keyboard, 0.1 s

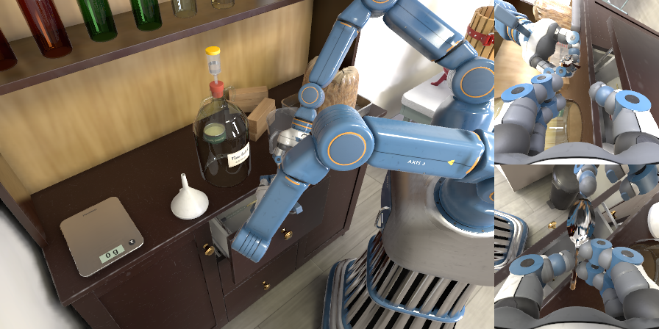R 96 695 729, -32 81 -49, -94 -32 9, 2, tips 0 -13 108, 16 12 111, -16 11 111. L 58 686 629, 33 22 92, 27 91 -32, 29, tips 0 27 116, 15 -25 117, -15 -25 117. Camera 1625, -3 68 73, 100 4 0

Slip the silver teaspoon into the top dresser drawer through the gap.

R> d1 f1 s1 k1 e4 l1 x2 L> a2 r3 w4 k1 e3 j3
